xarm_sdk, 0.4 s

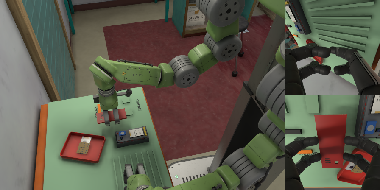R 466 -155 890, 1 -1 -100, -5 100 -1, 43, tips 19 -31 131, 18 28 130, -18 28 130, -18 -30 130. L 431 140 911, 19 -61 -77, 16 79 -59, 0, tips 0 0 147, 18 -11 108, -18 -11 109, -18 11 109. Base. Camera 434 463 1664, -11 -67 -73, -98 18 -2
right.set_servo_cartesian([466.4, -155.4, 889.8, -179.5, 0.4, -177.4])
right.set_gripper_position(291)
right.move_thumb(18.7, -31.3, 130.9)
right.move_index(18.4, 27.9, 130.1)
right.move_middle(-18.4, 27.9, 130.4)
right.move_ring(-18.4, -30.4, 130.4)
left.set_servo_cartesian([430.6, 140.4, 910.9, -142.5, 14.6, 179.6])
left.set_gripper_position(0)
left.move_thumb(0.0, 0.1, 147.0)
left.move_index(18.4, -11.2, 108.0)
left.move_middle(-18.4, -11.3, 108.6)
left.move_ring(-18.4, 11.2, 108.5)
base.move(0.0, 0.0, 0.0)

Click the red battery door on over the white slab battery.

right.set_servo_cartesian([409.0, -85.6, 897.0, -179.5, -0.2, -177.8])
right.set_gripper_position(193)
right.move_thumb(18.7, -28.1, 129.7)
right.move_index(18.4, 22.5, 128.4)
right.move_middle(-18.4, 22.5, 128.4)
right.move_ring(-18.4, -25.9, 128.8)
left.set_servo_cartesian([430.2, 140.7, 911.0, -142.5, 14.6, 179.6])
left.set_gripper_position(4)
left.move_thumb(0.6, 0.5, 146.6)
left.move_index(18.4, -11.1, 107.9)
left.move_middle(-18.4, -11.4, 108.5)
left.move_ring(-18.4, 11.3, 108.5)
base.move(0.1, -0.2, 0.0)
